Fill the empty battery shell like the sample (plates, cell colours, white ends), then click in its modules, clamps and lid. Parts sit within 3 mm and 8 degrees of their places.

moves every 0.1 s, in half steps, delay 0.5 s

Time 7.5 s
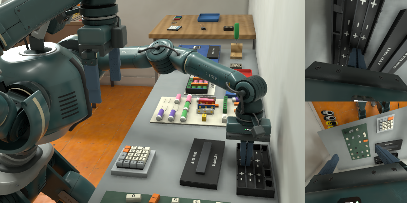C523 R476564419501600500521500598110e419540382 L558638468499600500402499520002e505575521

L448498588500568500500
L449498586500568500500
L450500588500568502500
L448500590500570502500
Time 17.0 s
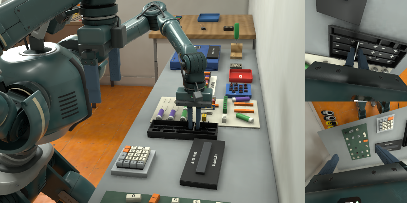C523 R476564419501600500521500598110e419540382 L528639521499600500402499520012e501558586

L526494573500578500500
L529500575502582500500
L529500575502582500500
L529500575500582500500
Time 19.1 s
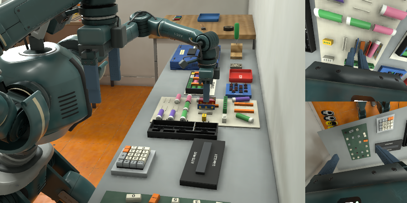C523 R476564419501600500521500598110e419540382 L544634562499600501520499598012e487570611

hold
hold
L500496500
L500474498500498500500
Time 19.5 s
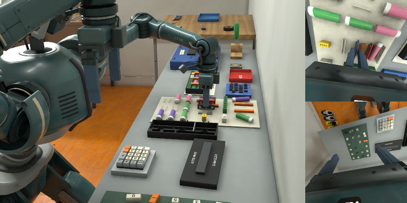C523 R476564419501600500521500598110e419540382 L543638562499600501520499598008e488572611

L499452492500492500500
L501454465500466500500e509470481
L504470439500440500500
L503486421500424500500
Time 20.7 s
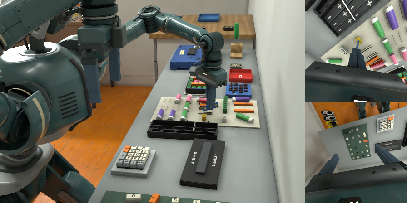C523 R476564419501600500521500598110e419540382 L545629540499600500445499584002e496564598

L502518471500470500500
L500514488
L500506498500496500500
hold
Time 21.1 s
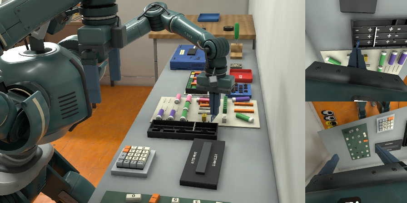C523 R476564419501600500521500598110e419540382 L545629523499600500408499539002e502559584

hold
L498504502506500499500
L498508502510500499500
L498512502508500499500
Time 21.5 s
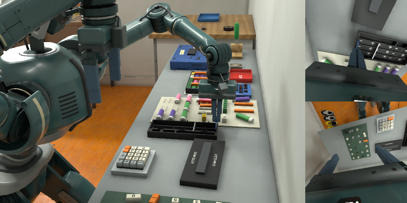C523 R476564419501600500521500598110e419540382 L546632517499600500402499521002e505559577

L500514500
L499510496
L499504494
L499504496496500501500
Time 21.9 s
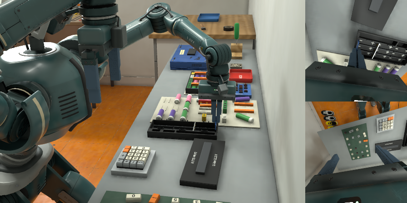C523 R476564419501600500521500598110e419540382 L545632517499600503402498520002e505559577

L500504500492500501500
L500508502492500501500
L500512502494500501500
L504508501
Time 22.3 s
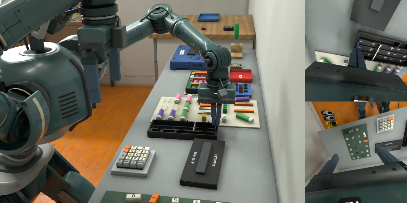C523 R476564419501600500521500598110e419540382 L545634517499600506402498520002e506559575

L508504501
L506504499
L502502500
L498502500
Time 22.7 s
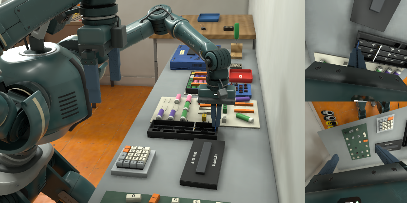C523 R476564419501600500521500598110e419540382 L545636517499600501402499520002e506561577

hold
L498500500
hold
hold
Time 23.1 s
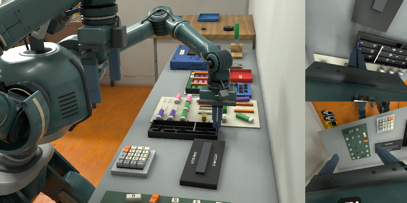C523 R476564419501600500521500598110e419540382 L546637517498600500402498520002e506561577

hold
L498500500500500502510
hold
L500500500
hold
L501490506500500500540
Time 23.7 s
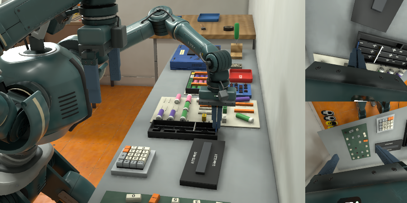C523 R476564419501600500521500598110e419540382 L546637517499600500402499520002e506561577

L500468516500500500540
L500464542500500498540
L499480581500500498540e470490563
L501496609500500500533
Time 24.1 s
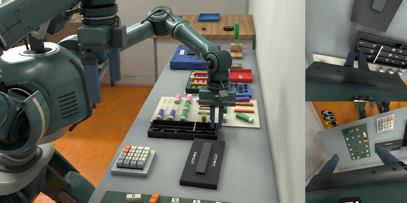C523 R476564419501600500521500598110e419540382 L546637517498600500402498520012e506561577

L501498621e458524593
L501500623e456538591
L501500623e451532582
L502500615
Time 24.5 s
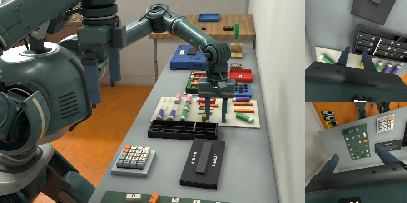C523 R476564419501600500521500598110e419540382 L546632524499600500402499520043e504560581

L502500603e459532554
L499504583e466532543
L500506557
L500504530
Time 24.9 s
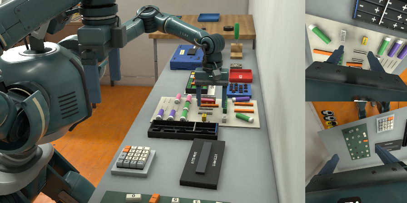C523 R476564419501600500521500598110e419540382 L546632550499600500402499520072e495564600

L502502512
hold
hold
L500500498
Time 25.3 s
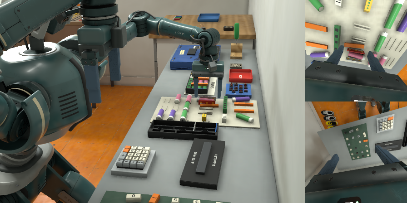C523 R476564419501600500521500598110e419540382 L546632570499600500402499520072e485570612

hold
L500502500
L500510498500500498500
L500518498
L498522500
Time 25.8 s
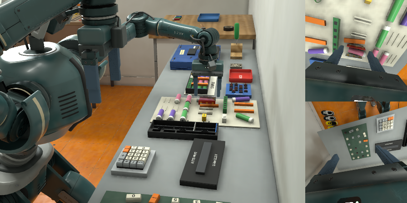C523 R476564419501600500521500598110e419540382 L546632572499600500402499520072e484571614

L500522500
L500518500
L500510500500500500460
L500504500500500500460
L500502500500500500460
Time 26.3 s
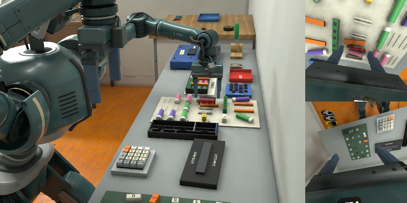C523 R476564419501600500521500598110e419540382 L546634572499600500402499520072e484572614

L500500500500500500460
L500496500500500500490
L500478500500498500490
L495456495500496500490
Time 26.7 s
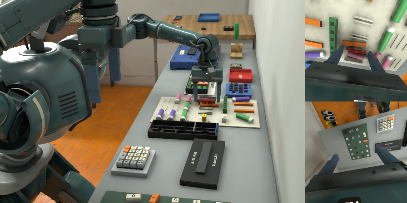C523 R476564419501600500521500598110e419540382 L546638572499600500402499520069e484573614

L475454479500478500500
L452466460500460500500
L438484448500446500500
L433494443500440500500e490486503
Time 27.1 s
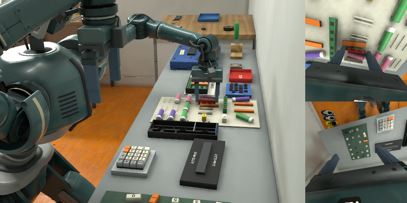C523 R476564419501600500521500598110e419540382 L546638572499600500402499520061e484573614

L431500439498438500500
L429500437498438500500
L431500439498438502500
L431500439498436502500
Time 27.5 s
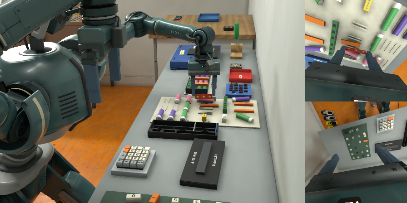C523 R476564419501600500521500598110e419540382 L540630567500600500400500504061e482571615

L429502439500436500500e513474480
L429502441500438500500
L431500441498438502500
L431500439498438502500
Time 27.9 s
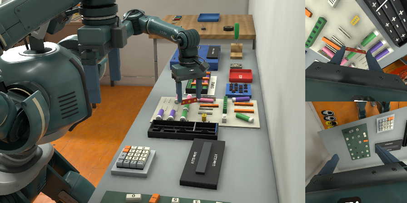C523 R476564419501600500521500598110e419540382 L524629553500600500410500456061e482568615

L438500446500444500500
L447504455500452500500e520466459
L465512468498466500500e516476468
L479518483498480502500
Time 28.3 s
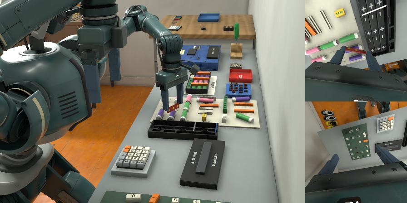C523 R476564419501600500521500598110e419540382 L509629540500600500440500420061e485562609

L491514491
L498506498500496500500
hold
hold
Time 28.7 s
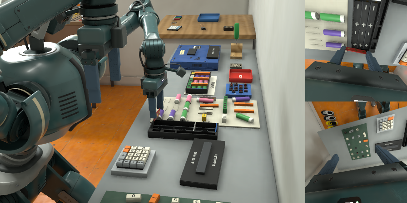C523 R476564419501600500521500598110e419540382 L497629530500600501471501404061e489557602

L502502502506500499500
L504506501512500498500
L504512501
L502514500
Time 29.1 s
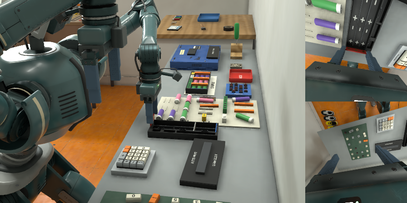C523 R476564419501600500521500598110e419540382 L495632528499600500480500402061e491556599

L500510498500500500500
L497504496
L499504496496500501500
L500506500492500501500
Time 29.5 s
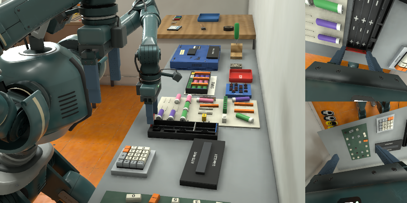C523 R476564419501600500521500598110e419540382 L495632528500600505480504402061e493555597

L500508502492500501500
L501510504494500501500
L496508503
L492506503
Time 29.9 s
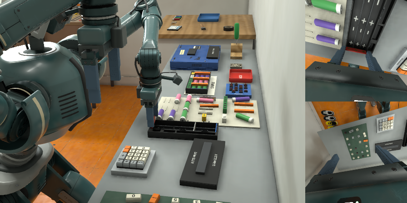C523 R476564419501600500521500598110e419540382 L495635527500600506481506402061e494555595

L492508503
hold
L500502500
L504500499
